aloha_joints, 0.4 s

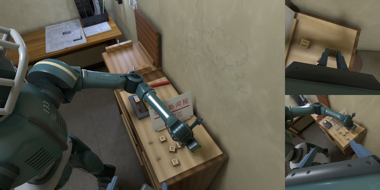R joints 71 42 -41 101 -65 89 -28, 429 -96 1230, -10 76 -64, 99 5 -10, 110. L joints 64 28 -78 75 -138 80 84, 600 210 893, 35 24 -90, 56 -83 0, 25. Torso joints 471. Base. Camera 497 -215 1697, -18 65 -74, 98 17 -8
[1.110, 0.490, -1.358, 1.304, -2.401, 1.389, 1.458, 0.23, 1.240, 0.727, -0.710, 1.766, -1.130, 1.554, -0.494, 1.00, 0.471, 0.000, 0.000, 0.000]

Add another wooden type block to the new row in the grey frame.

[1.155, 0.651, -1.217, 1.557, -2.280, 1.504, 1.583, 0.00, 1.240, 0.727, -0.710, 1.767, -1.130, 1.554, -0.493, 1.00, 0.471, 0.000, 0.000, 0.000]
